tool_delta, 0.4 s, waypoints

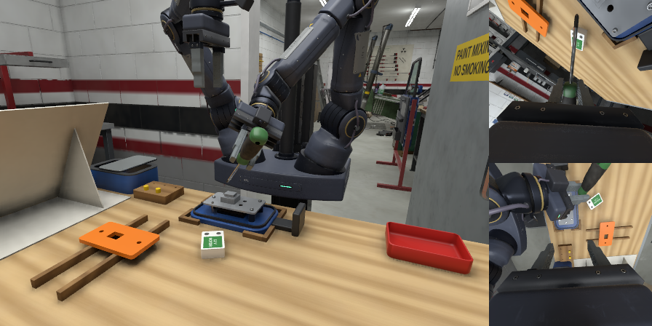R -76 -2 617, 0 100 0, -41 0 -91, 66. L -3 148 537, -31 61 -73, 90 45 -1, 26. Base. Camera 1198, 0 28 96, 100 -1 0

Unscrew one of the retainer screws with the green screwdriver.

R500500500501500502500 L538446465519457545475 B500500500
